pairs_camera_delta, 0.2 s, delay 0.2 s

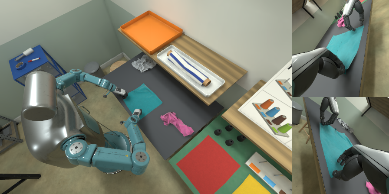R -61 162 1135, 15 42 89, 24 -89 38, 30, tips 15 25 124, 21 70 125, 4 70 125. L -199 5 1238, 13 50 86, -99 2 14, 0, tips 15 -44 122, 20 -54 124, 5 -52 123. Base. Camera 1073, -13 -49 -86

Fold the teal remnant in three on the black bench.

R: position x=+0 y=+3 z=+5 grip=+1 thumb thumb_x=+0 thumb_y=+0 thumb_z=+0 index index_x=+0 index_y=-1 index_z=+0 middle middle_x=+0 middle_y=-1 middle_z=+0 | L: position x=+0 y=+0 z=+0 thumb thumb_x=+4 thumb_y=-20 thumb_z=-9 index index_x=-1 index_y=+14 index_z=-6 middle middle_x=+0 middle_y=+4 middle_z=-2
